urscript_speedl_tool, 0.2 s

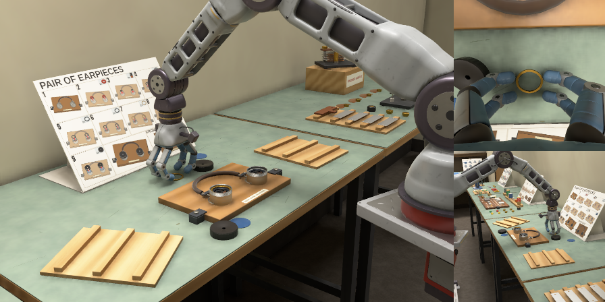R -150 511 1240, 0 100 0, -63 1 -78, 41, tips 18 -28 131, 18 29 131, -18 29 130, -18 -29 130. Camera 1336, -1 34 94, 100 2 0

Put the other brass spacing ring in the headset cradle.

speedl(in_tool([0.000, 0.000, 0.023, 0.00, 0.00, 0.00]), a=5)
rq_move(172)
set_thumb([0.000, 0.000, 0.000])
set_index([0.000, 0.000, 0.000])
set_middle([0.000, 0.000, 0.000])
set_ring([0.000, 0.000, 0.000])
